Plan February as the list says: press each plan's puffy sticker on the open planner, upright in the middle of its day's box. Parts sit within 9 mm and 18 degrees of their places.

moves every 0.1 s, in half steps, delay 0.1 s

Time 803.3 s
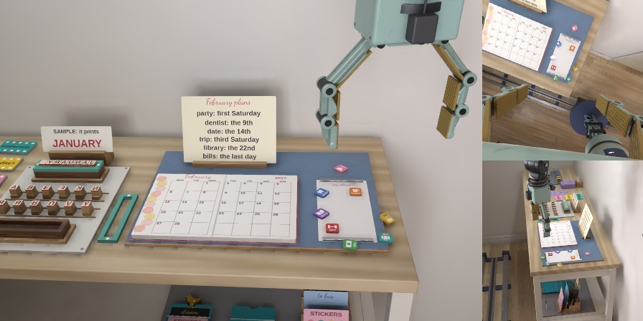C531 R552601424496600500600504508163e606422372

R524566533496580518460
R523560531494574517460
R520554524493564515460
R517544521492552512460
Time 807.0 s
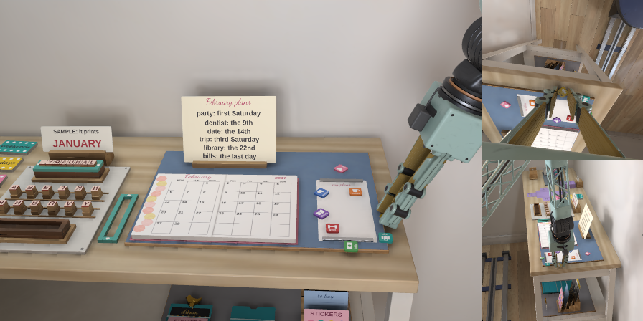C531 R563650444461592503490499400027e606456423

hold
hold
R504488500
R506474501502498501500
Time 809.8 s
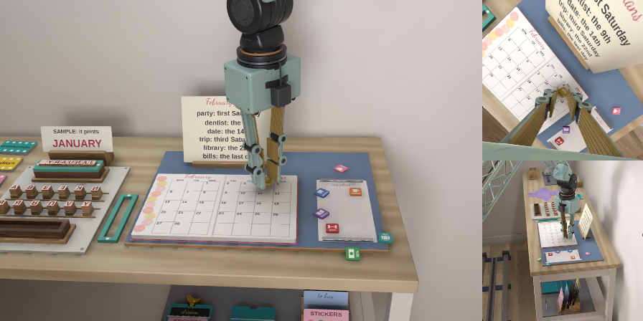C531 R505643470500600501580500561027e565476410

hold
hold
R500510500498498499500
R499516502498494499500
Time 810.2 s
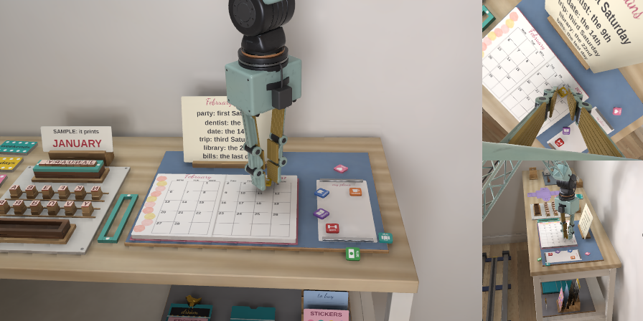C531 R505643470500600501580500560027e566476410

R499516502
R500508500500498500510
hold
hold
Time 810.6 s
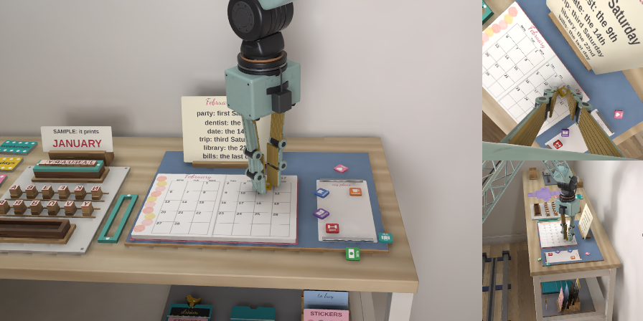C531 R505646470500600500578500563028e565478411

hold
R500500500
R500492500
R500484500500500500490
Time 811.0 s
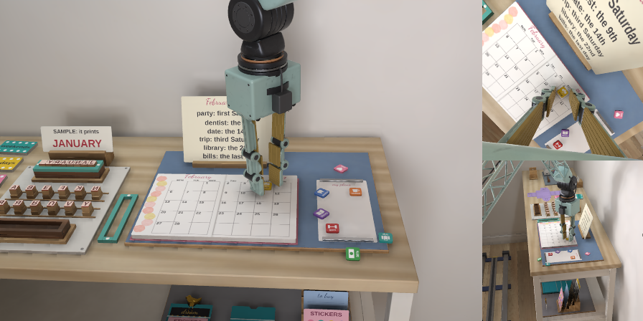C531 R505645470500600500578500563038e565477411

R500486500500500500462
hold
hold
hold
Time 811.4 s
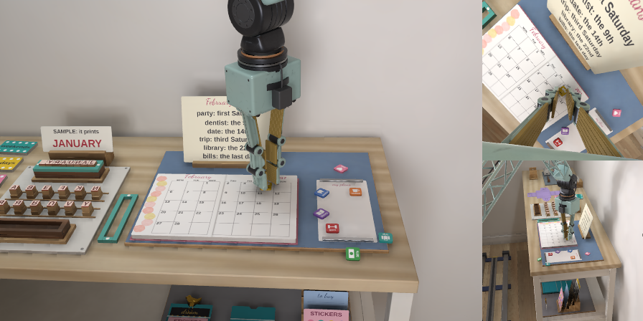C531 R505644470500600500578500563006e565476411

hold
R499500502501500498500
R500504504509500491500
R502508510515500483500
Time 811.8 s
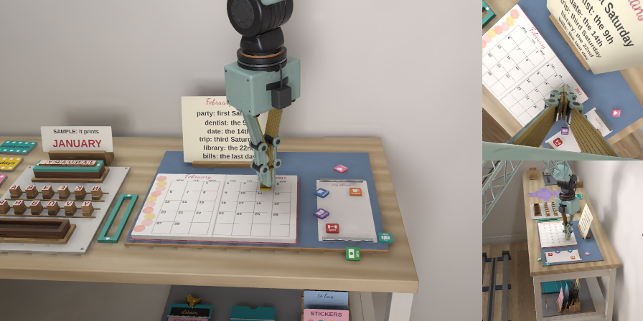C531 R505644470502600502578497563000e564477410

R501510507512500484500
R502510505
R502510501
R501508498
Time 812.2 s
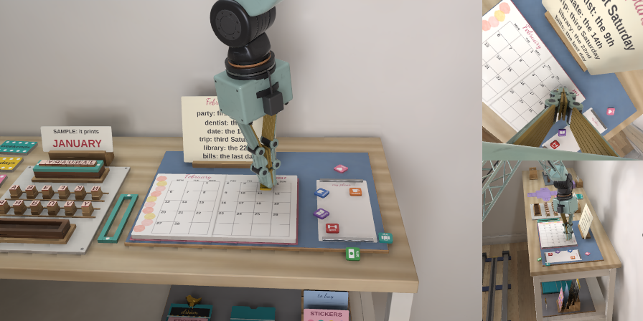C531 R506646471510599507578488562000e560480409

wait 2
R500506500500500500500
hold
R500496500
R501484498500500500540
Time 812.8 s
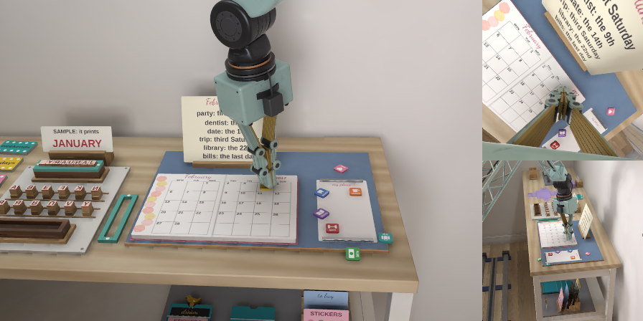C531 R506645471510599507578488562000e560479408

R518474495499496502540
R539472492497492503540
R564480490493488506537
R579490486490484507500
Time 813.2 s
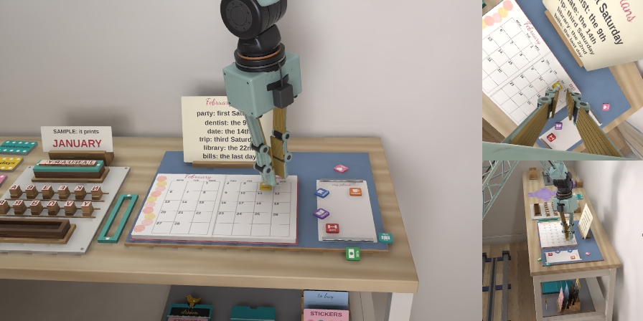C531 R513641470507600506574491566035e566472408

R591498485490482508500
R589504484490482507500
R572504487493488506500
R548504491494492504500
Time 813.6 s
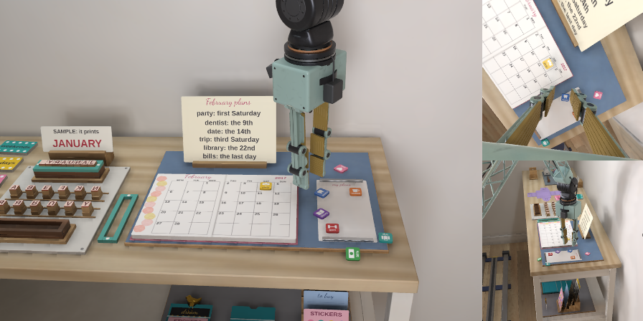C531 R529641467501600502567498574043e576465410

R522510495
R507518499
R500518500
hold
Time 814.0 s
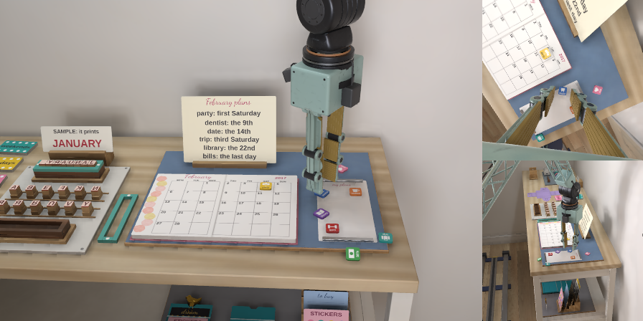C531 R533644466500600500565500576043e579464413

R500500500
hold
R500502500
R500514500
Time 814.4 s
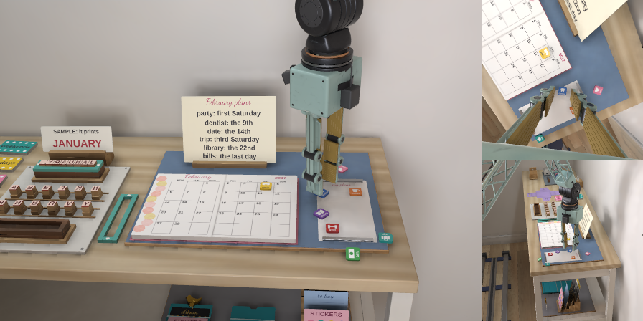C531 R533644466500600500565500576043e579464413

R499528502500498500500
R499530502
R500518500500500500476
hold
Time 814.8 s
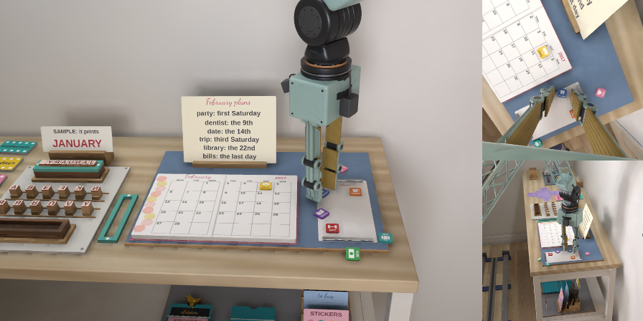C531 R533648466500600500564500576043e578468415

hold
hold
R500502500500500500493
hold
hold
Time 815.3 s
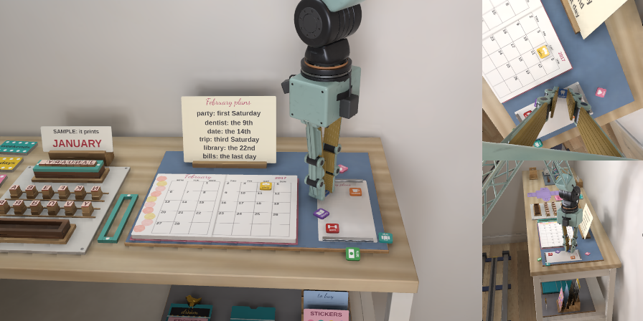C531 R533649466500600500565500576023e578468414

R500490500
R498476499
R478462499500512500500
R451458497500530500500
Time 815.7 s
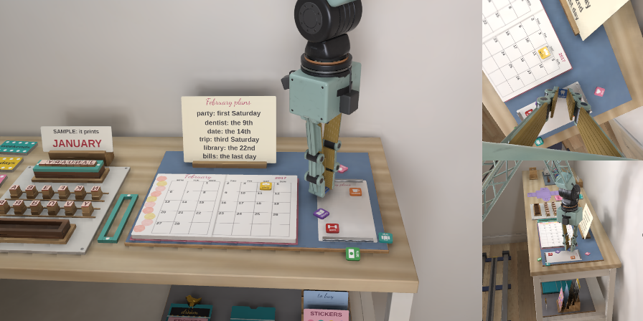C531 R532644466499600500567500574023e578465413

R418470495499548497500
R398484492499558497500
R387498492500564500500
R384502493501566503500
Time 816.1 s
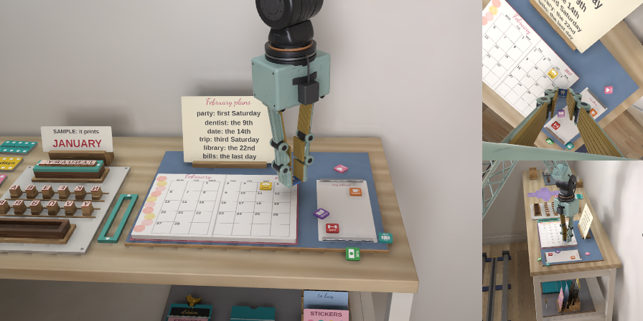C531 R512640465502600499591498542023e569470408

R384504493503568503500
R389512493503566503500
R410512494503552503500
R440508496502534505500
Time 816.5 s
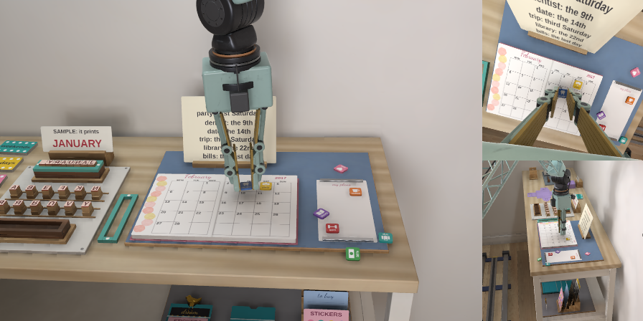C531 R492641463503600499600497502023e559478406

R470510499501516507500
R491514500500506504500
R499514502
hold
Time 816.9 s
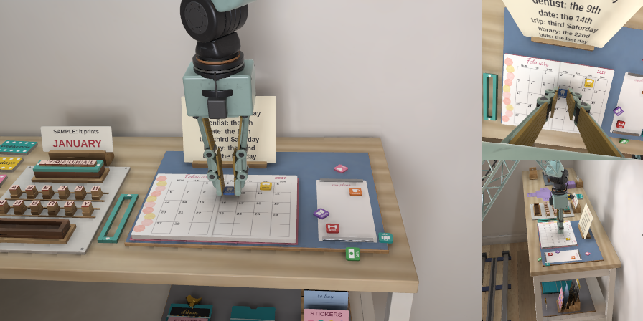C531 R486643463501600500600499490023e555483405

hold
R500508500
R500516500
R499516502
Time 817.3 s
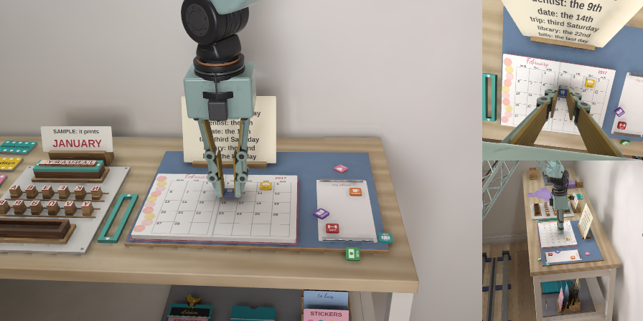C531 R486645463500600500600499490023e555484406

R499506502502500501510
R499502502
R500502500
hold
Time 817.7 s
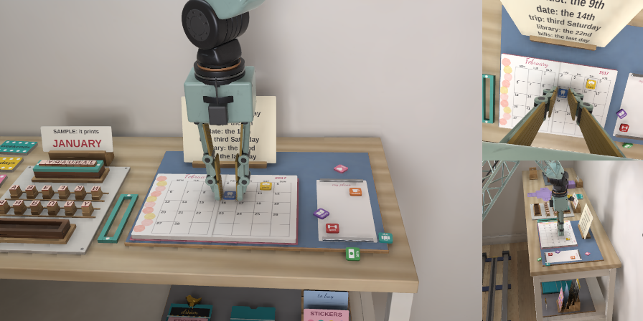C531 R486646463500600500600500490033e555484406

R500500500
R500492500
R500484500500500500467
hold
R500496500
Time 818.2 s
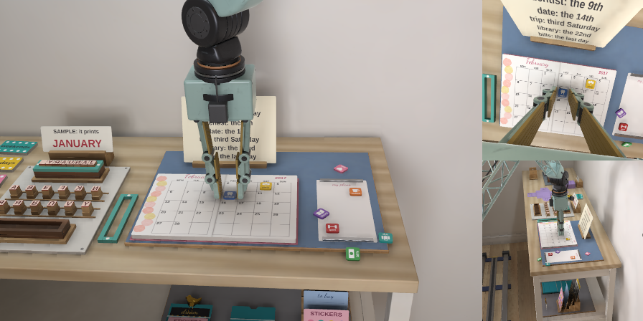C531 R486644463500600500600500490033e555483405

hold
hold
hold
hold
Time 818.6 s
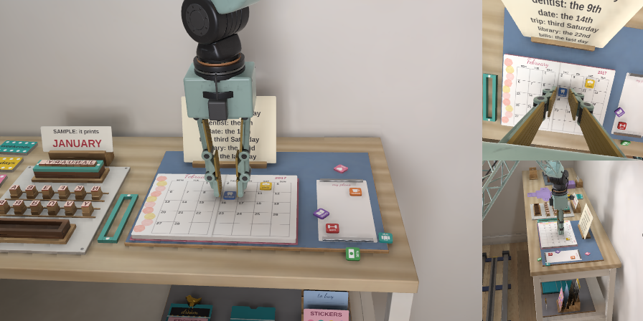C531 R486644463500600500600500490033e555483405

hold
hold
hold
R502500501499500497500
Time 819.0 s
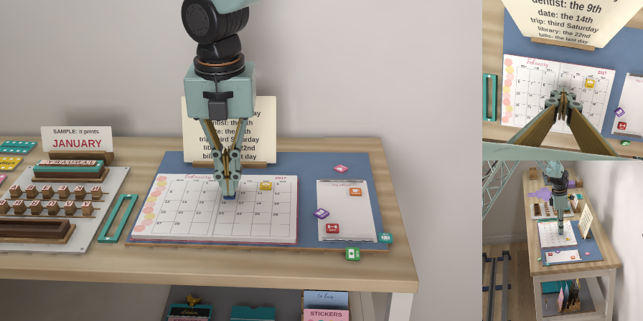C531 R486644463500600500600500490000e555483405

R504504500498500486500
R507508499498500477500
R504510500498500481500
R504508500500500491500
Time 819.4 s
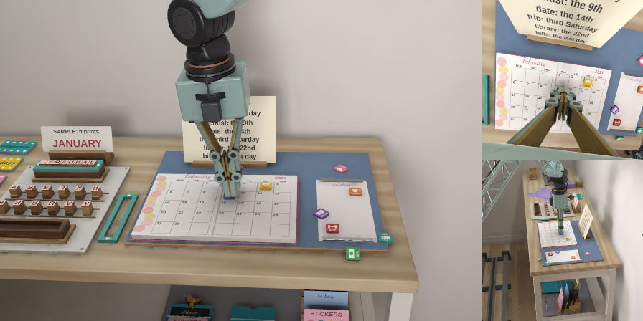C531 R487645463511599498599489490000e551489406

R502508501
R498508499
R498506499
hold
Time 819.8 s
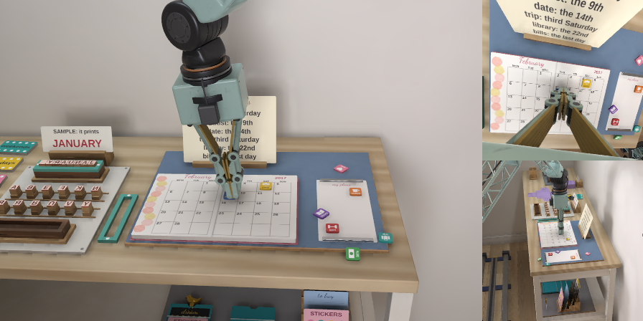C531 R488646463512599499599488490000e550490406

hold
R498494499
R504480502500498500540
R527472513499488502540
R555474523498476504540
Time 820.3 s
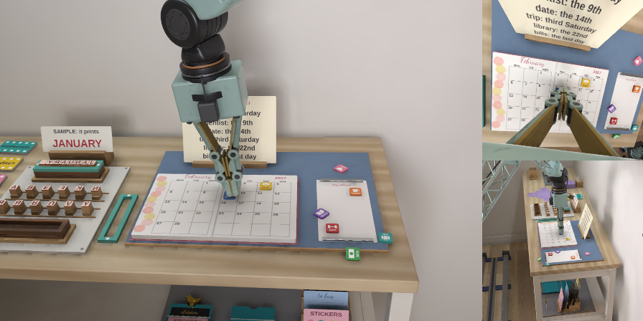C531 R489642464512599499599488494001e552487405

R586484538495464506540
R605490544495456506531
R616494549495454506500
R614496549497454507500
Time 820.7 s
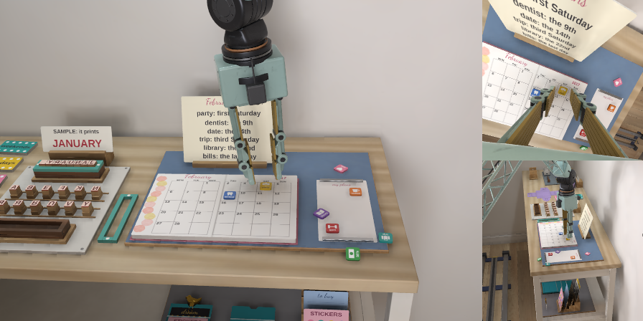C531 R507640472508600499598492519044e562479410

R613498550497452505500
R612502548498452504500
R612506548498452504500
R609506546500456504500
